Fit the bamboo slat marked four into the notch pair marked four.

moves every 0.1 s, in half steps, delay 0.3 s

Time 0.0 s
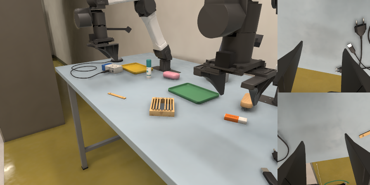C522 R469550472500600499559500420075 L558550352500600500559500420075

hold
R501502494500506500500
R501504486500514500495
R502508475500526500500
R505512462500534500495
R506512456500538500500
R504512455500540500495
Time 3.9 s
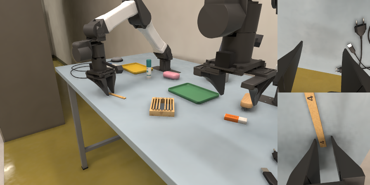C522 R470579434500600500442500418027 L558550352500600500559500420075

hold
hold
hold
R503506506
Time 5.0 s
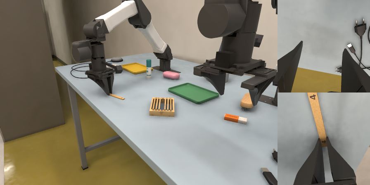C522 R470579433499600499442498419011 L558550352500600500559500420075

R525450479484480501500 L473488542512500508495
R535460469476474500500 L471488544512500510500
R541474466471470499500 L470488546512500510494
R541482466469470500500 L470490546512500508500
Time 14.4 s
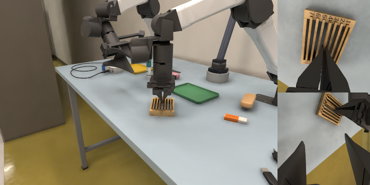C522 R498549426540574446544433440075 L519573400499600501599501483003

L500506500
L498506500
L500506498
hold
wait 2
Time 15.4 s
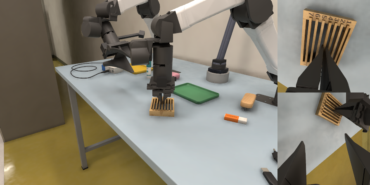C522 R498549426540574446544433440075 L519574400499600501598501482003

L500506500
hold
hold
L500506500500500500510
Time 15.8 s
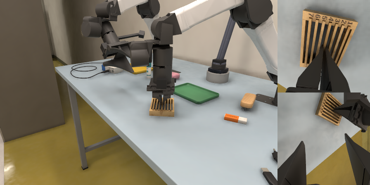C522 R498549426540574446544433440075 L519575400499600501598501482003

L500504500500500500505
L500502498
L502498498
L500486498
L500476498
L501460504
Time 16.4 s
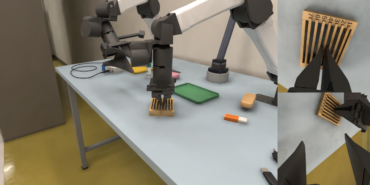C522 R498549426540574446544433440075 L519575400499600502598501482006

L504442513
L506428521500500500540
L509428527500500500540
L508446523500500500540
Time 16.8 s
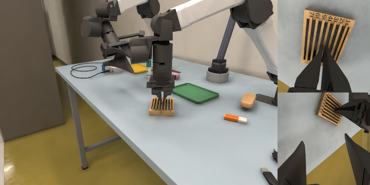C522 R498549426540574446544433440075 L519570401499600502598501482006

L504470513500500500538
hold
hold
hold
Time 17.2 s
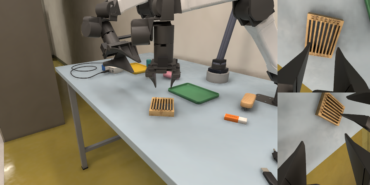C522 R498549426540574446544433440075 L520559405499600502598501482066

hold
hold
hold
hold
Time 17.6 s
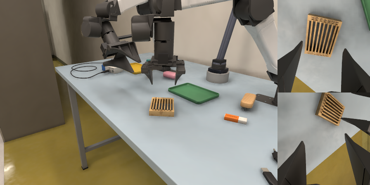C522 R498549426540574446544433440075 L520558405499600502598501482075

hold
hold
hold
hold
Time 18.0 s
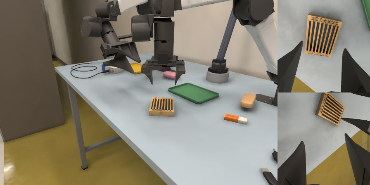C522 R498549426540574446544433440075 L520558405499600502598501482075

hold
hold
hold
hold
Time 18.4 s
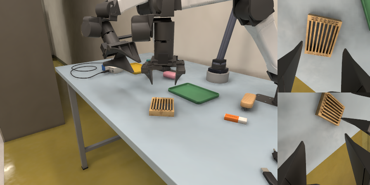C522 R498549426540574446544433440075 L520558405499600502598501482075

done
